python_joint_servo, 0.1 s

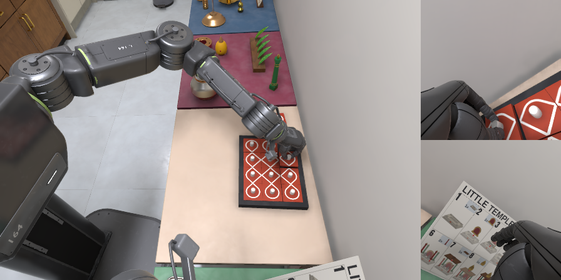R joints 120 38 -110 106 -103 68 -109, 556 -121 277, 0 0 -100, 100 0 0, 81, tips 13 -10 103, 18 89 104, 3 90 105, -11 90 102, -24 88 86. L joints 78 52 -98 86 46 -57 74, 618 330 43, 1 1 -100, -92 -39 -1, 2, tips 13 -28 105, 14 -48 106, 6 -38 52, -9 -35 47, -18 -35 43. Torso joints 582. Base. Camera 531 -122 703, -19 57 -80, 97 22 -7
right.servo_j([2.103, 0.668, -1.925, 1.856, -1.791, 1.192, -1.895])
right.gripper.move(0.081)
right.move_thumb(0.013, -0.010, 0.103)
right.move_index(0.018, 0.089, 0.104)
right.move_middle(0.003, 0.090, 0.105)
right.move_ring(-0.011, 0.090, 0.102)
right.move_little(-0.024, 0.088, 0.086)
left.servo_j([1.369, 0.914, -1.705, 1.494, 0.799, -0.993, 1.294])
left.gripper.move(0.002)
left.move_thumb(0.013, -0.028, 0.105)
left.move_index(0.014, -0.048, 0.106)
left.move_middle(0.006, -0.038, 0.052)
left.move_ring(-0.009, -0.035, 0.047)
left.move_little(-0.018, -0.035, 0.043)
torso.move(0.582)
base.move(0.000, 0.000, 0.000)

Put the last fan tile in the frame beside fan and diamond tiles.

left.servo_j([1.365, 0.907, -1.704, 1.501, 0.767, -1.027, 1.343])
left.gripper.move(0.000)
left.move_thumb(0.014, -0.038, 0.102)
left.move_index(0.015, -0.038, 0.103)
